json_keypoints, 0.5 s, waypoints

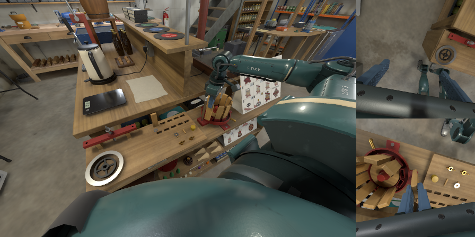R 377 -447 176, 1 1 -100, -38 92 0, 11. L 482 332 409, 0 0 -100, 0 -100 0, 110. Base. Head -35 46. Camera 95 -47 558, 56 -40 -72, -58 -82 0
{"right": {"points": [376.8, -447.9, 296.4, 383.3, -461.2, 176.3, 371.6, -432.8, 176.4]}, "left": {"points": [481.9, 332.1, 528.6, 482.0, 267.0, 408.7, 481.9, 397.0, 408.6]}, "base": [0.0, 0.0, 0.000], "head": [-0.614, 0.808]}

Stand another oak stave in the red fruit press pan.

{"right": {"points": [390.1, -493.6, 292.5, 393.1, -503.1, 172.5, 389.2, -483.4, 172.5]}, "left": {"points": [482.3, 332.4, 528.2, 482.4, 267.3, 408.2, 482.2, 397.3, 408.2]}, "base": [-0.3, -0.2, 0.000]}
